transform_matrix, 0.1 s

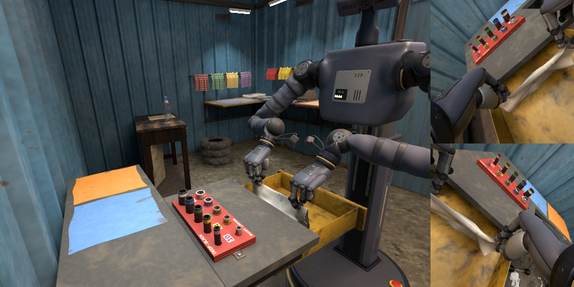R 467 -104 812, 6 1 -100, 99 15 7, 0, tips 15 30 124, 24 43 123, 7 43 124, -10 43 56, -22 42 51. L 456 81 811, 3 -6 -100, -99 16 -4, 0, tips 12 -44 124, 25 -49 125, 6 -57 125, -10 -43 56, -22 -42 51. Base. Camera 974 495 1207, -47 -83 -29, -86 50 -5
right matrix: -0.151 0.986 0.065 0.467 0.989 0.151 0.010 -0.104 0.000 0.066 -0.998 0.812; gripper: 0.000; thumb: 0.015 0.030 0.124; index: 0.024 0.043 0.123; middle: 0.007 0.043 0.124; ring: -0.010 0.043 0.056; little: -0.022 0.042 0.051
left matrix: -0.165 -0.986 0.033 0.456 -0.985 0.163 -0.055 0.081 0.049 -0.042 -0.998 0.811; gripper: 0.000; thumb: 0.012 -0.044 0.124; index: 0.025 -0.049 0.125; middle: 0.006 -0.057 0.125; ring: -0.010 -0.043 0.056; little: -0.022 -0.042 0.051
base: 0.000 0.000 0.000

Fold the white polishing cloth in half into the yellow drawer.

right matrix: -0.151 0.984 0.096 0.454 0.989 0.150 0.014 -0.105 0.000 0.097 -0.995 0.801; thumb: 0.017 0.050 0.118; index: 0.020 0.037 0.120; middle: 0.005 0.037 0.120; little: -0.021 0.041 0.051
left matrix: -0.167 -0.984 0.064 0.442 -0.985 0.163 -0.051 0.082 0.040 -0.072 -0.997 0.800; thumb: 0.017 -0.065 0.115; index: 0.020 -0.038 0.120; middle: 0.005 -0.048 0.120; little: -0.021 -0.041 0.051
